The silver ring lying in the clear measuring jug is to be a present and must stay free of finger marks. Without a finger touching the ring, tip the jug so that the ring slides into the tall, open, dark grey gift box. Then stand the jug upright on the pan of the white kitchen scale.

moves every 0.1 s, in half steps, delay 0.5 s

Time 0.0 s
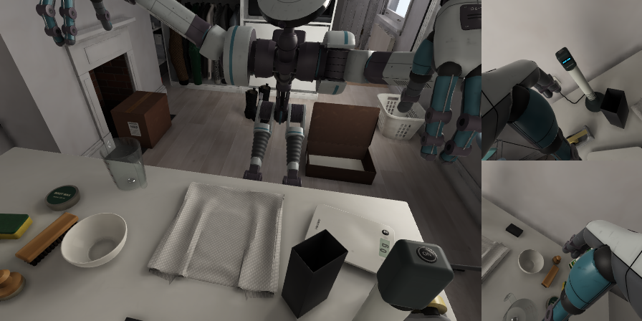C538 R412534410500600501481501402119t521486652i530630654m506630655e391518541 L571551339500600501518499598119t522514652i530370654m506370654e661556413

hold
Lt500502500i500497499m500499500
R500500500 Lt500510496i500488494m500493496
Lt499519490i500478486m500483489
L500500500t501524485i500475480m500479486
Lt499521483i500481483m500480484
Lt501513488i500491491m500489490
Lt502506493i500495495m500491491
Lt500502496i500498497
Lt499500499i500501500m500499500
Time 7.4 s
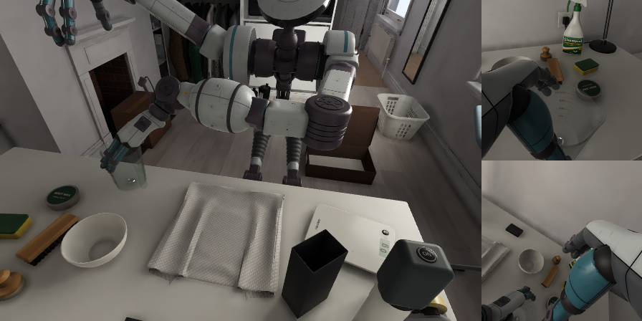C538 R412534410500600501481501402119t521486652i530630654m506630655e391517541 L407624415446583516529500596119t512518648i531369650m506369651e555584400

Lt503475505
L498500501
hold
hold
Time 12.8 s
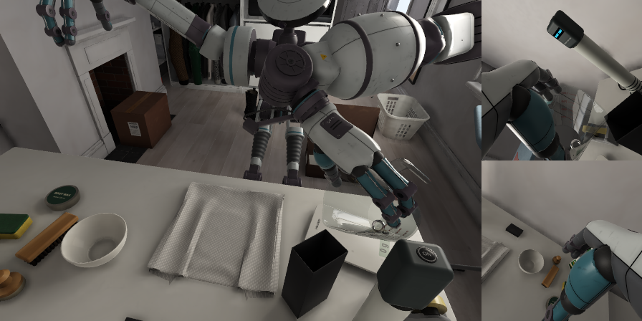C538 R412534410500600501481501402119t521486652i530630654m506630655e391518540 L556584329549587493456532584113t509510651i531375652m505379654e620531405

hold
hold
L495502498502500490500
L488504497506500480500
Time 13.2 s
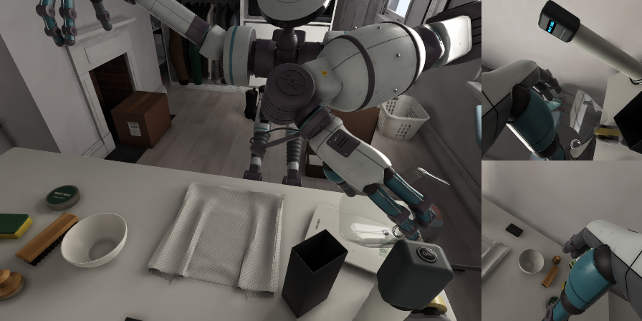C538 R412534410500600501481501402119t521486652i530630654m506630655e391518540 L561586326557582495458534584113t509510651i531375652m505379654e619532405

L480508494507500472500
L480510494508500470500
L480512494509500469500e435500494
L482510495508500471500e435494498
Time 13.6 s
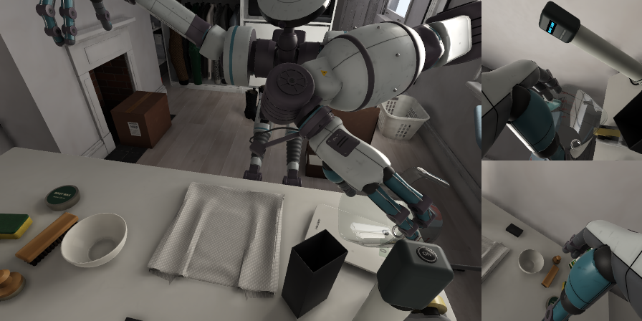C538 R412534410500600501481501402119t521486652i530630654m506630655e391518541 L561586326558582495459534584113t509510651i531375652m505379654e619532405

L482506495506500475500e441492502
L485504496506500480500e450494502
L488504497507500481500e454496502
L489502496506500484500e461496503
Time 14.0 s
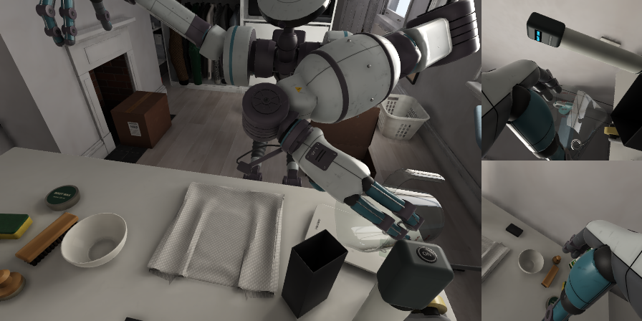C538 R412534410500600501481501402119t521486652i530630654m506630655e391518540 L557587325575566500467537587113t509511651i531375652m505379654e604532403

L489500496504502485500e466496503
L488500499504502485500e469496504
L488500499504500485500e467498505
L489498496503500488500e466500503
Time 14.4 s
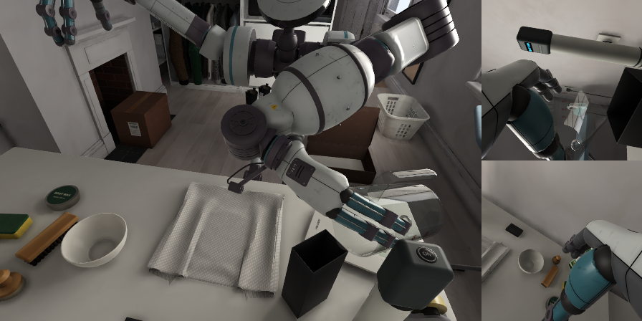C538 R412534410500600501481501402119t521486652i530630654m506630655e391518541 L554588324585553503473538588113t509511651i531375652m505379654e593531403

L489500496505500487500e469500504
L490500498504500485500e466502503
L490500498504500485500e469502504
L490500498504502485500e472504502
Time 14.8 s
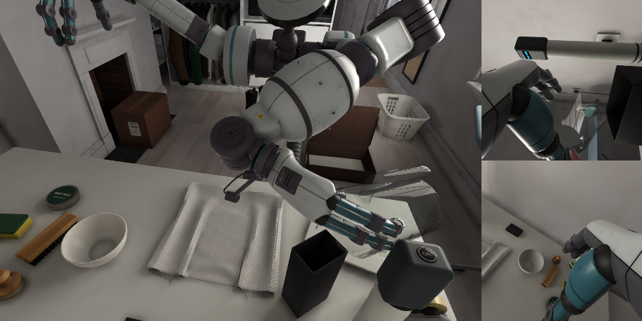C538 R412533410500600501481501402119t521486652i530630654m506630655e391518541 L552588324590544504477538590113t509511651i531375652m505379654e587530404

L489502496504502485500e470504503
L489502496505500487500e470506503
L490502498505500487500e470506503
L490502498504500485500e472508502
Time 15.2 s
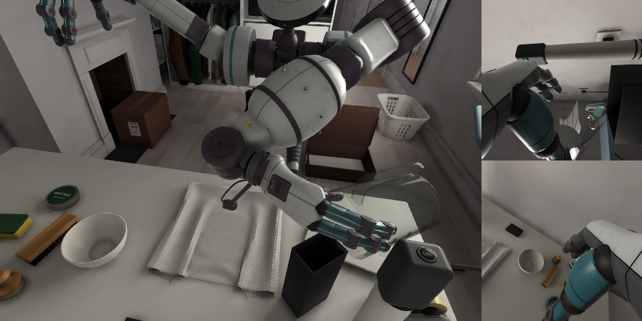C538 R412534410500600501481501402119t521486652i530630654m506630655e391518541 L550587323594535506481538591113t509511651i531375652m505379654e580530404

L492502497503500488500e474508501
L492502497504500489500
L496502500
hold
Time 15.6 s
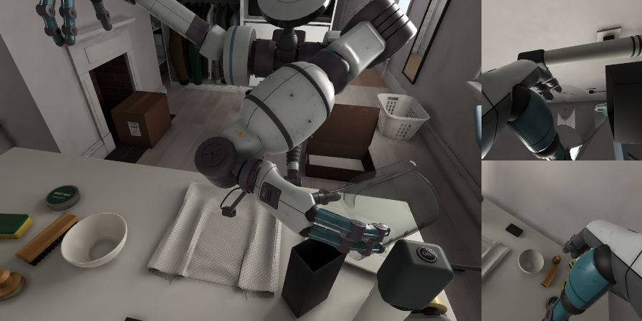C538 R412534410500600501481501402119t521486652i530630654m506630655e391518540 L548587322597523507485536592113t509511651i531375652m505379654e572532405

hold
hold
L500492504497500508500
L500486509494500516500
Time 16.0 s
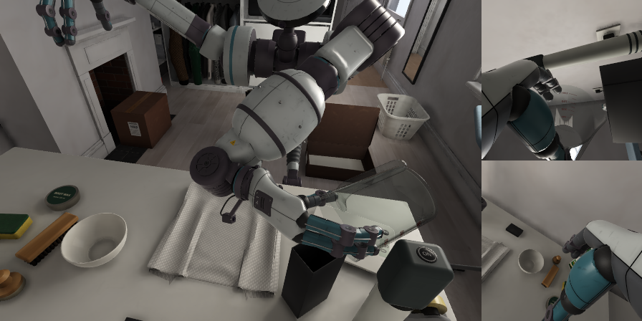C538 R412534410500600501481501402119t521486652i530630654m506630655e391518540 L547588322599515507488535593113t509511651i531375652m505379654e568533406

L502480514493500523500
L505480520492500529500
L507480523490500534500e552468506
L508480525491500536500e557466508
L510480526491500536500e565472506
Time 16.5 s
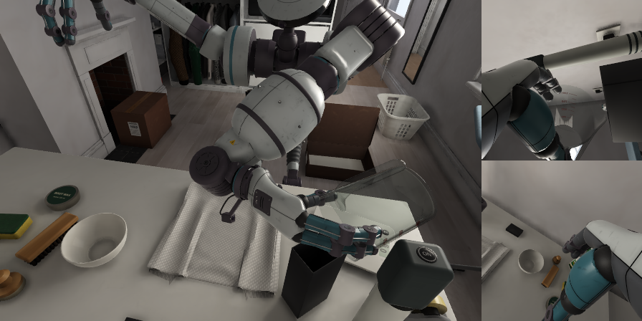C538 R412534410500600501481501402119t521486652i530630654m506630655e391518540 L547587322598518507487535593113t509511651i531375652m505379654e569533406

L516482528491498536500e570476506
L519486531491498536500e572480507
L519486531490498534500e578484509
L522490532491498536500e581490507
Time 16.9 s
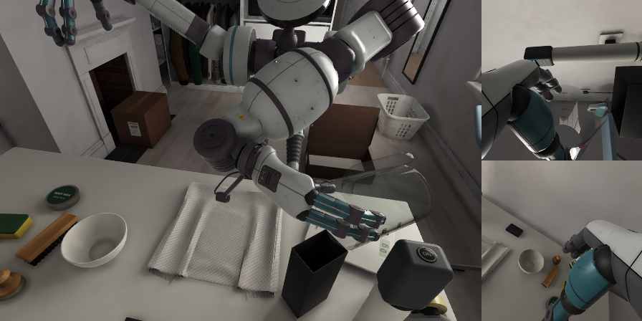C538 R412534410500600501481501402119t521486652i530630654m506630655e391518541 L547584326592539504480538590113t509511651i531375652m505379654e578527406

L524494531491498536500e585492510
L526496532491500536500e588496513
L527500533491500536500e591504514
L529502533491498536500e592508516
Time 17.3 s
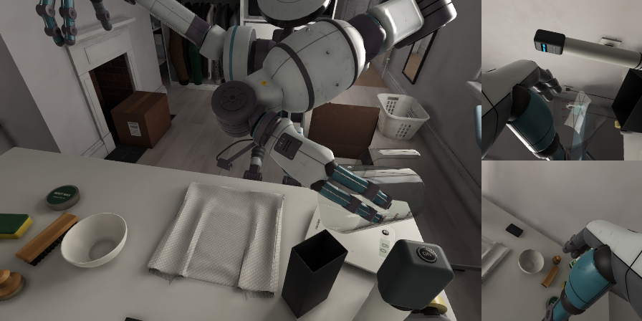C538 R412534410500600501481501402119t521486652i530630654m506630655e391518541 L549582332578562500469538587113t509511651i531375652m505379654e594521408

L529506533491498536500e590514516
L529510533491500536500e591518518
L532512534492500535500e593522522
L534514533492500535500
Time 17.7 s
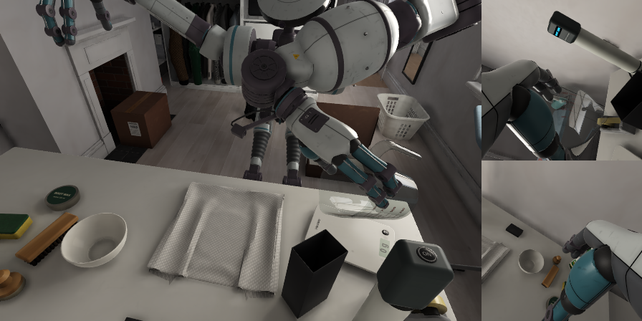C538 R412534410500600501481501402119t521486652i530630654m506630655e391518540 L554581339556583493458535584113t509511651i531375652m505379654e618519411

L533520531491498536500
L530526530491498536500
L529530528491500536500e592562525
L531532527491500536500e592578525
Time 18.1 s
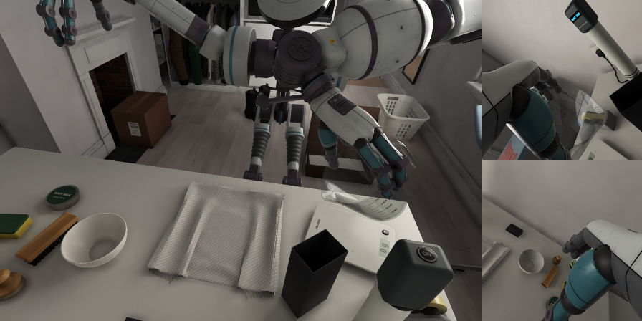C538 R412534410500600501481501402119t521486652i530630654m506630655e391518541 L559583346534593487450530582113t509511651i531375652m505379654e633522414

L531536527491500536500
L529540524491500536500
L527544523491500536500
L525548519491500536500
